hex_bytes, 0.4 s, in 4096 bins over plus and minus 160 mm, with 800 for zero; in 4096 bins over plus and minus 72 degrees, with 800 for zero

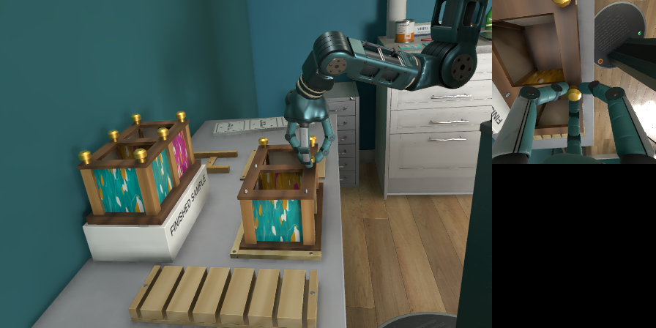R 102 370 835, 1 100 0, 69 -1 -73, 20, tips 0 -19 151, 15 9 151, -16 9 151. Base. Camera 525, -4 40 91, 99 11 0

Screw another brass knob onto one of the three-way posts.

7FA8027FE8027FA829C7C80072B84A90389A86B70888B866800800800
